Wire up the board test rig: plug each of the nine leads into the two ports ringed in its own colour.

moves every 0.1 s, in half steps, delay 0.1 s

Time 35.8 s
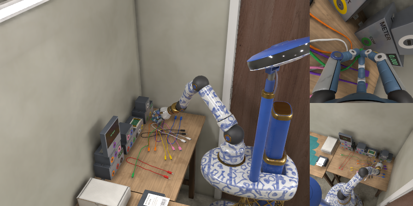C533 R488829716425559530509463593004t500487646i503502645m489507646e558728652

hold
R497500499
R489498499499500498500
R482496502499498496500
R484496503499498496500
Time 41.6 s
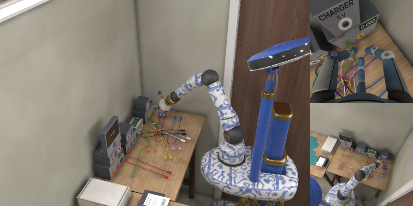C533 R496813717455573551589539523023t500481646i517510646m483510646e570715645

R490500480482548529500e504502505
R487502479482546531500e499504504
R484506476481544533500e498506507
R481510474482544535500
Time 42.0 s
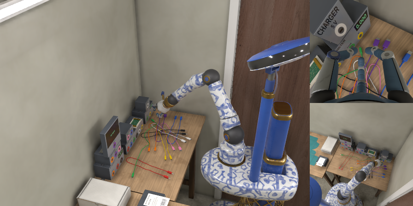C533 R493813714458571557580558487023t500481646i517510646m483510646e571715646

R480512477482542535500
R481516481481540533500
R485520486484534528500
R487524493486526523500
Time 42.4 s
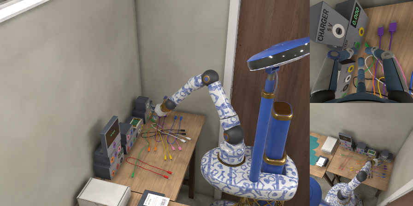C533 R490815710459568561559571461023t500481646i517510646m483510646e570718649

R491526497489520518500
R494522502493512513500
R494518502497506505500
R497514503
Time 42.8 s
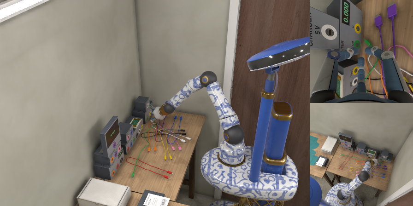C533 R487821708459567562538574445023t500481646i517510646m483510646e569722653

hold
hold
hold
hold
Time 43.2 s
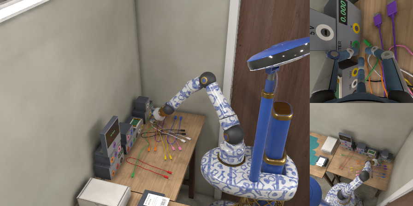C533 R487822709459567562537574444023t500481646i517510646m483510646e568723654

R499514515496500499500
R496526533492500496500
R496534541492498494500
R495532537492498494500
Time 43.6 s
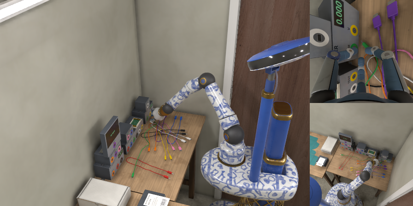C533 R486826713460570560539572442023t500481646i517510646m483510646e567726656

R498528526
R496524514
R497516503
R498512501
